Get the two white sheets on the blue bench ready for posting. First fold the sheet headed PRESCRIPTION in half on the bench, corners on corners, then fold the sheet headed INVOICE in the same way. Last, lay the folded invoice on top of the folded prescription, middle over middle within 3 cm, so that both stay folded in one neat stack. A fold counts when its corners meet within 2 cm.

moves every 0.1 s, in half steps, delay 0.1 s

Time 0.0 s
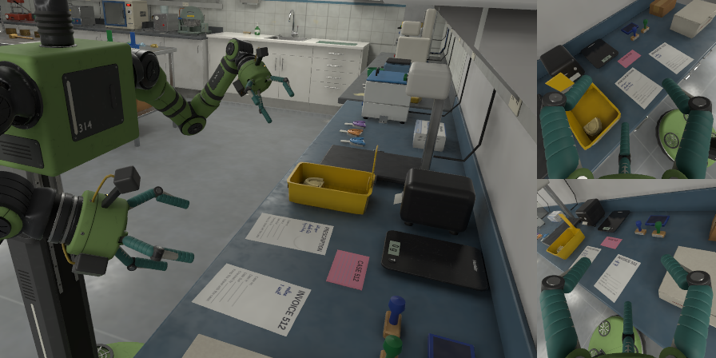C524 R467583371585541533543482412102e362601359 L501567509545552427429471436102e434593564

hold
R500496500 L500496500
R500486500e500486500 L500486500e500486500
R500470500e500470500 L500470500e500470500
R500452500e500454500 L500454500e500454500
R500438500e503444497 L500440500e503442503
R500432500e504438494 L500432500e506436504
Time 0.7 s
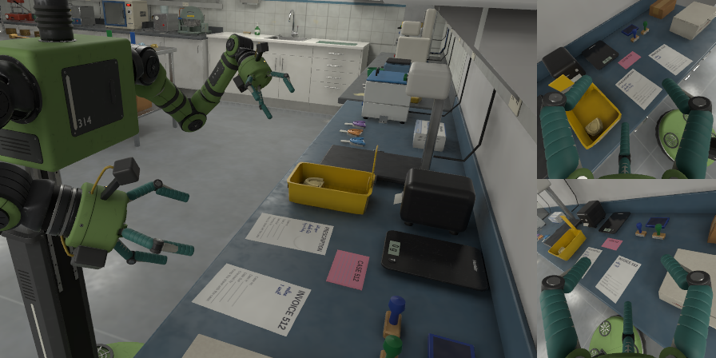C524 R467579371585541533543482411102e362597359 L501563509545552427429471436102e435589564

R500436500e502440495 L500436500e503438503
R500442500e501442497 L500440500e503442501
R500446500e500444500 L500444500e500446500
R500446500e500444500 L500444500e500446500
R500446500e498446501 L500446500e497446499
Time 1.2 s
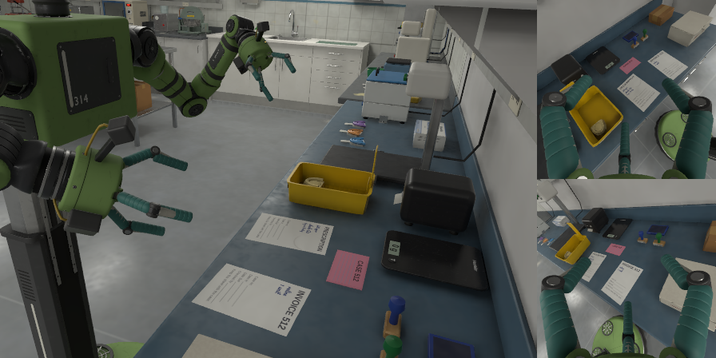C524 R467566371585541533543482411102e363585358 L501551509545552427429471436102e435577565

R500446500e500444500 L500446500e497446499
R500446500e499446503 L500446500e497446499
R500444500e500444500 L500444500e500444500
R500446500e500446500 L500446500e500446500
R500452500e497450503 L500452500e497452497
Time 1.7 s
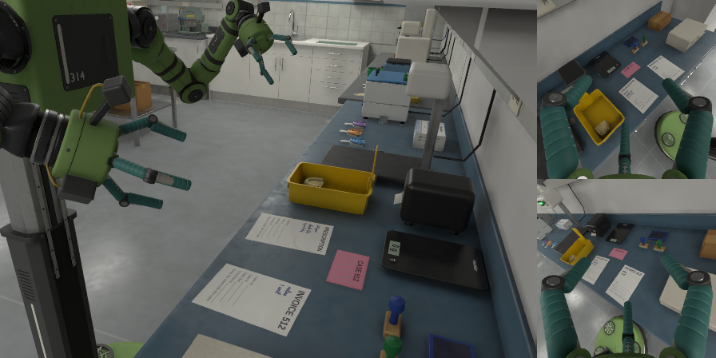C524 R467555371585541533543482411102e363574358 L501539509545552427429471436102e435566565

R500466500e495458508 L500466500e493462494
R500482500
hold
hold
hold
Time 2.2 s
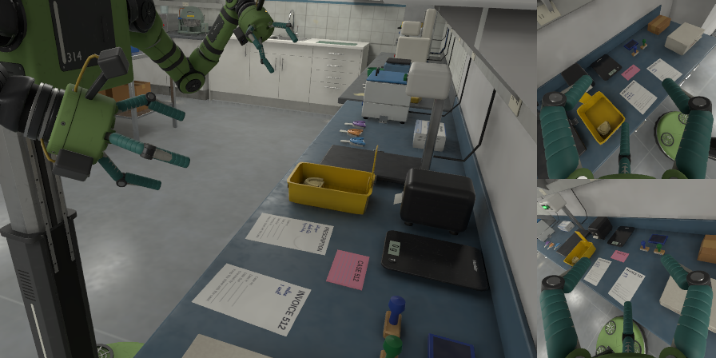C524 R467549371585541533543482412102e362566359 L501533509545552427429471436102e434559564

hold
R501498502
R503496507501498497500
R509494518505494496500
R514490531508490493500e512502498
R522486545512486491500e516502496
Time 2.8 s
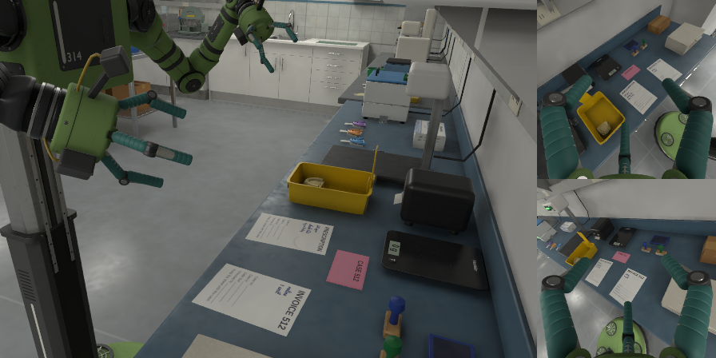C524 R468548373585539535544482412102e363567359 L501533509545552427429471436102e434559564

R525480559515482488500e520500497
R529474570518478485500e525502497
R531470580523476482500e530504499
R531466591527474481500e533504498
R531462597531472480500e538504498
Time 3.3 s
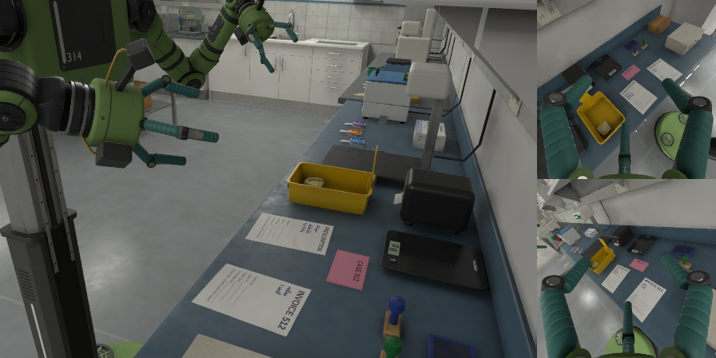C524 R473544386582527550554488417102e367567359 L501533509545552427429471436102e434559564

R530456604533472481500e542502497
R528454607538472481500e544500498
R527454608541474484500e549498498
R526456606544474487500e551498498
R525458604546476491500e553496499
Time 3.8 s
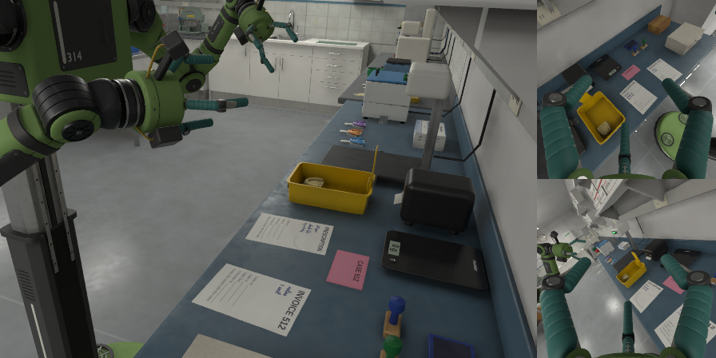C524 R479535407573502569569500427102e376567358 L501533509545552427429471436102e434559564

R527464599545480495500e555494498
R528474594546484502500e557490497
R531488591543488507500e557488497
R533504586540492515500e557486497
R537520580536496520500e557482497
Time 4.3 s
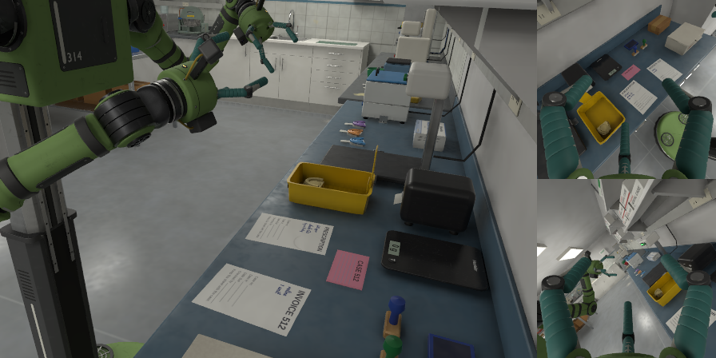C524 R484529426563479574577520440102e387566358 L501533509545552427429471436102e434559564

R540534575531502525500e559480499
R543546571523510526500
R541554568515518527500e563476502
R538562565503524525500e563474503
R529572559492528524500e565472507
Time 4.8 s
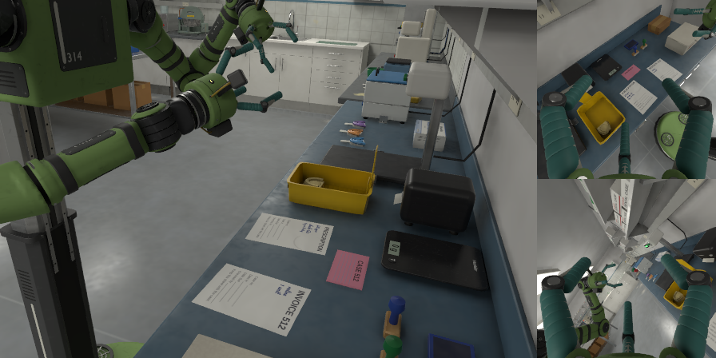C524 R492536442570476567570543443102e399562358 L501533509545552427429471436102e434559564

R519580555479532523500e563470508
R508588544468532523500e562468510
R497594536458530525500e560468511
R487600527450526526500
R476604516441522525500
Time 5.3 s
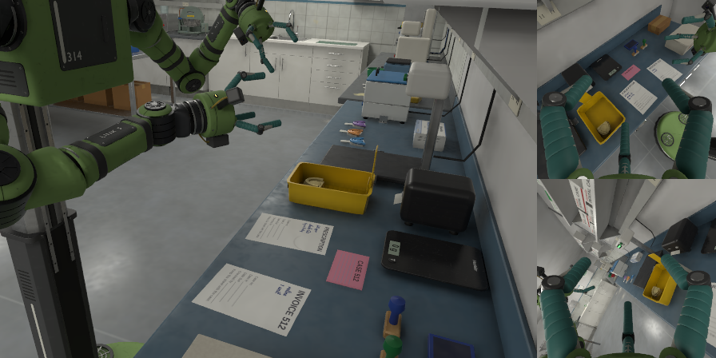C524 R495552451585498552549541423102e411557360 L501533509545552427429471436102e434559564

R467606504435518525500
R459606494432514524500e548468514
R455602483432512524500e546468512
R451594474431508522500e542468514
R451584463433506521500e535472512
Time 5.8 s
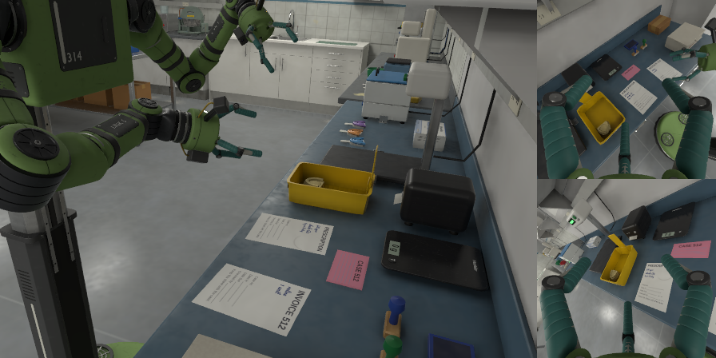C524 R488573451588532535535508406102e421552363 L501533509545552427429471436102e434559564

R452574459437504520500e530474512
R456564457441502519500e528478511
R460552458448500516500e523480510
R465542460454500514500e520482507
R472532466464500512500
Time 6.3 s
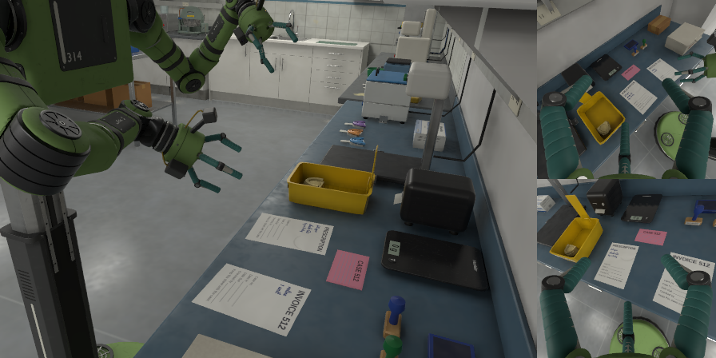C524 R479587443583553516534473410102e426547365 L501533509545552427429471436102e434559564

R479522474471500509500
R485514482481500505500
R491508488
hold
R499500498498500501500
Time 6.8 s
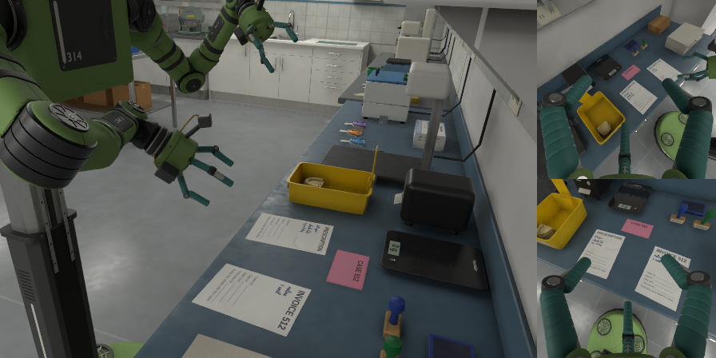C524 R475591439581558507536460416102e428545366 L501533509545552427429471436102e434559564

hold
R500500500
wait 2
L498498494498502501500
L496494484494504502500
L492490469490510502500e505496502
L486484454484516504500e506494504
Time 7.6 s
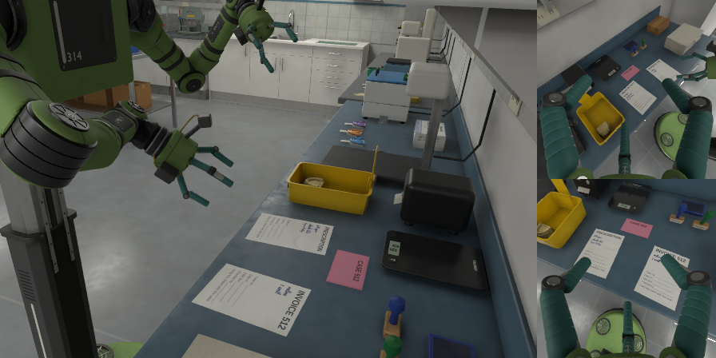C524 R475591439581559506536459416102e428545366 L500533508544551426429470437102e435559564

L480478437477520507500e508492503
L473470425470524512500e511490502
L464462413463528516500e514490503
L457454405457532523500e518488502
L452446403449534530500e519486504
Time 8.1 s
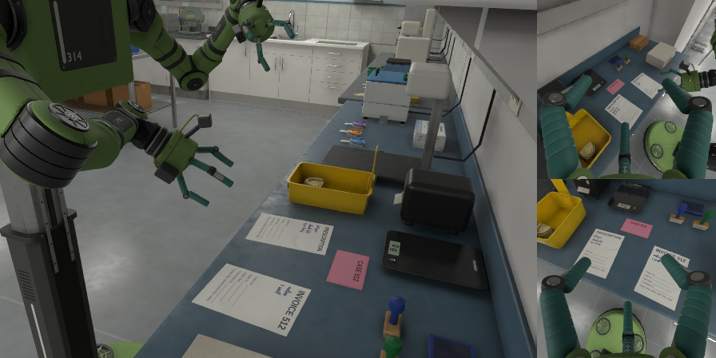C524 R475591439581559506536459416102e429545366 L496528496531540414423457452102e436557565

L448438404446534538500e520484503
L450432410442534550500e520484503
L456428418440530562500e520482503
L470428428439526575500e520480503
L491432437441520587500e520480503
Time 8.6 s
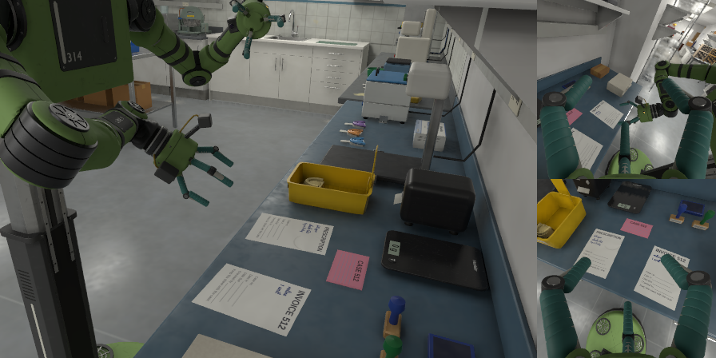C524 R475591439581559506536459416102e429545366 L487516477502510401433426491102e441553566

L516444447444514599500e519478504
L546462452448506610500e519478504
L580488458455494618500e519480504
L612520463463482620500e520484501
L634556470474470615500e520488497
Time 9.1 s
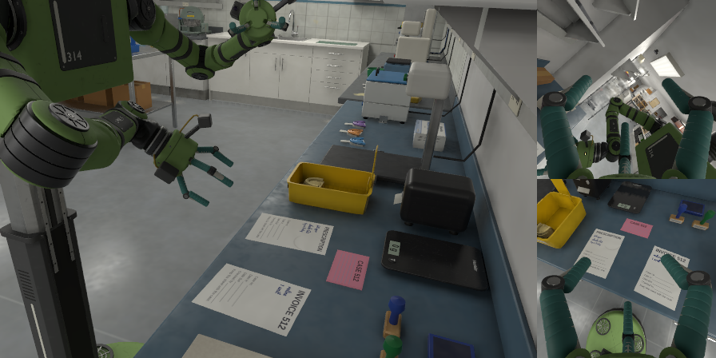C524 R475591439581559506536459416102e428545366 L490505465500470404494405529102e445549566

L643592475486460608500e521492492
L638624479500454601500
L625648484513450589500
L605662488525450576500e528502478
L584664491537452563500e530508473
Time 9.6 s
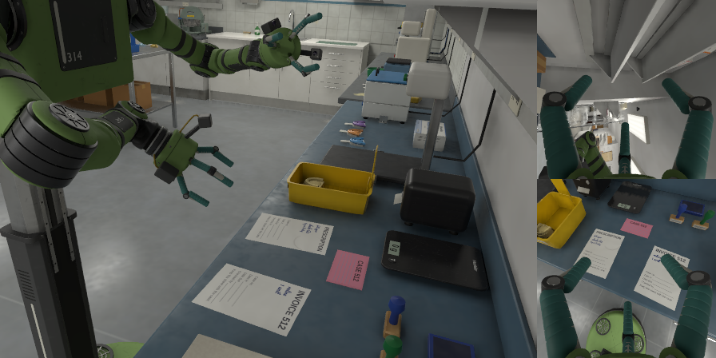C524 R475591439581559506536459416102e429545366 L517522460546477414549426546102e450547565

L564662493548458552500e533510468
L545656493557466542500e538506464
L524646495563474536500e541502461
L508636499568482532500e541500461
L493626505569490529500
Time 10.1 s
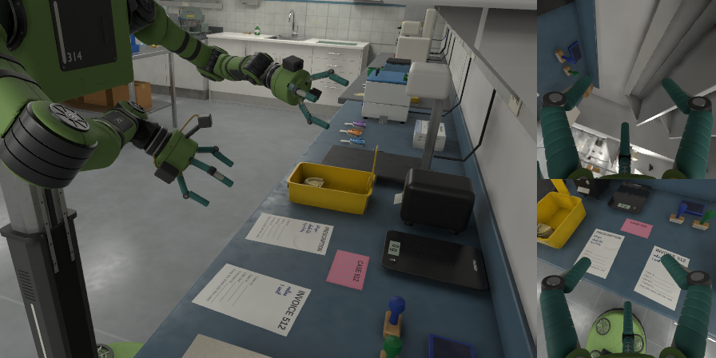C524 R475591439581559506536459416102e429545366 L530554458569522431562433540102e456548558

R500500500 L481614512568496527500
L472602517566500526500
L466590522565502524500
L464578524562506523500
L464566529557508521500
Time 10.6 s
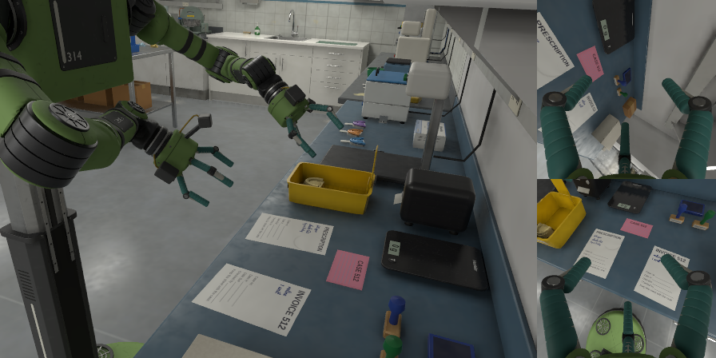C524 R475591439581559506536459416102e429545366 L527577460564562454573433511102e464548551

L464554529552508518500
L467542530545508517500
L470532527540508515500
L477524524532508511500e518488485
L482518520525506510500
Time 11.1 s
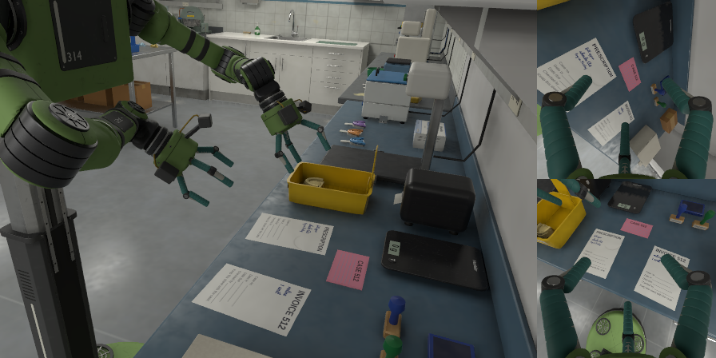C524 R475591439581559506536459416102e429545366 L520588466552582477581444485102e468546546

L488512513517504506500
L492506507510502505500
hold
hold
hold
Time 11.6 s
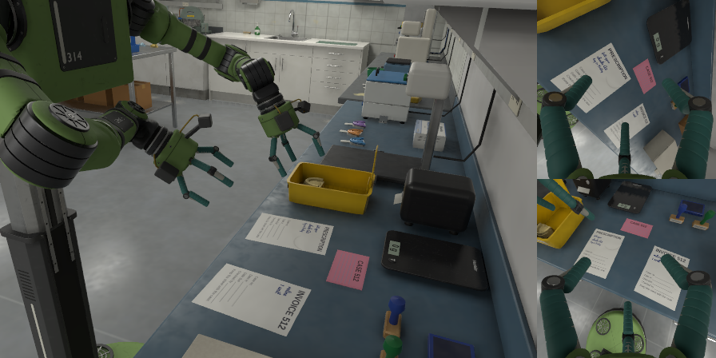C524 R475591439581559506536459416102e429545366 L517590469548587486583450476102e470545544

L498536501500500500479
L496574501500500500460
L493608503501500502460
L493618505501500502460
L493618505501500502478
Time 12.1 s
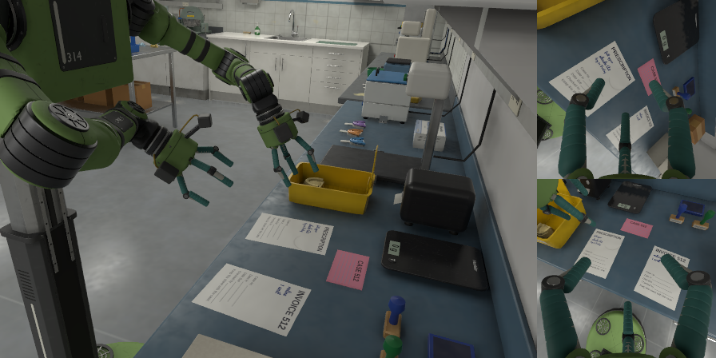C524 R475591439581559506536459416102e429545366 L517599469547587486583450475061e469548544

L493612503
L494582502
hold
hold
hold
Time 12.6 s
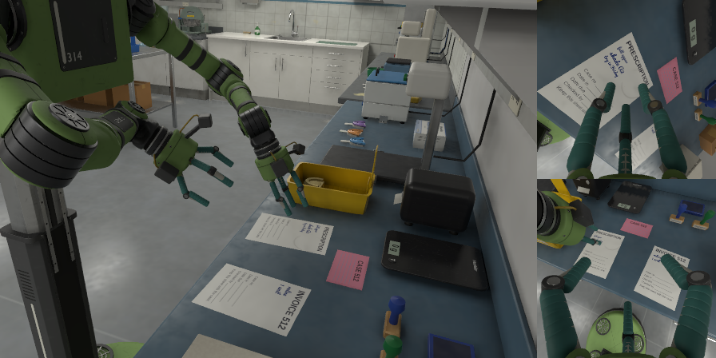C524 R475591439581559506536459416102e429545366 L516618469547587486584451475039e465555541

hold
hold
L501528497499500496500
L502554495498500494500
L500572496497500493500
L502566495497500493500
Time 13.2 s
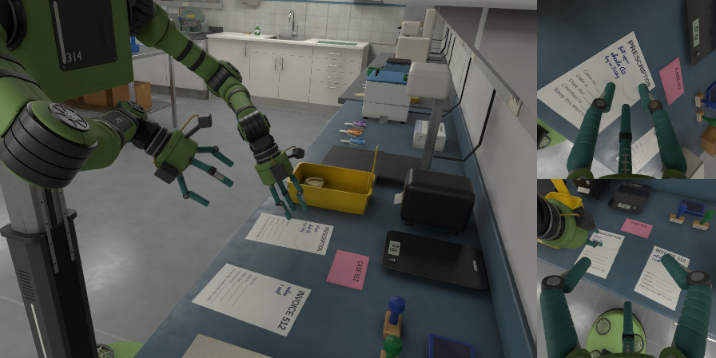C524 R475591439581559506536459416102e429545366 L516622469548587486583450475039e464557541

L499554498
L499540498
L498524501
hold
hold
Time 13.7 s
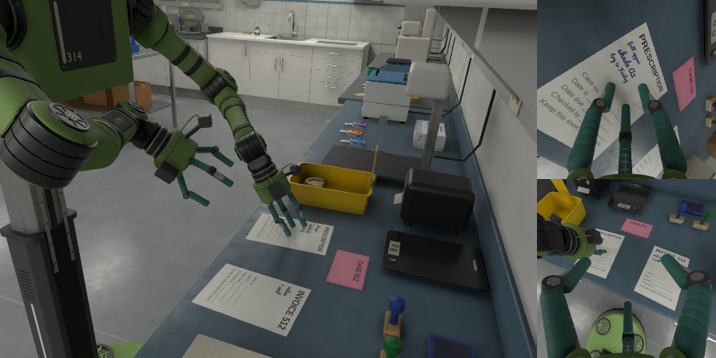C524 R475591439581559506536459416102e429545366 L516632468551585485581447476039e461561538

hold
L476506499500502500500
L451504495499504498500
L429504493499504498500
L420504492499504496500
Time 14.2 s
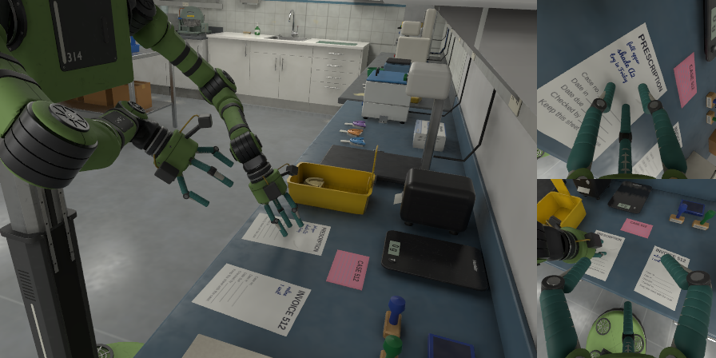C524 R475591439581559506536459416102e429545366 L512632468552584484580446475039e460562539

L418504493499504496500
L418504493499504496500e476512516
L420504492499504496500
L422500492499506496503
L437478497502512489500
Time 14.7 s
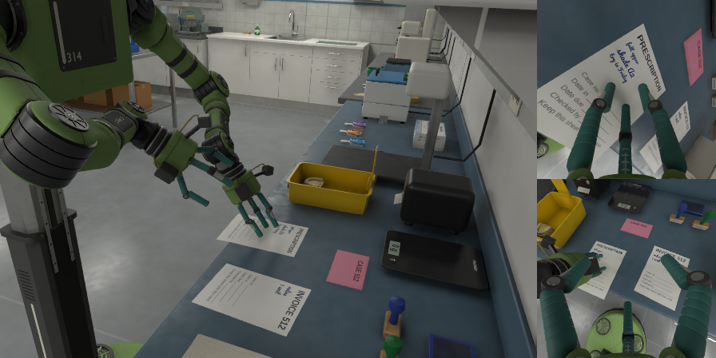C524 R475591439581559506536459416102e429545366 L497632466554582482578443473039e455564542

L454456503507518478506
L468448510511522468500
L472460517514524465500
L472474522515526462500
L473482523517526461505
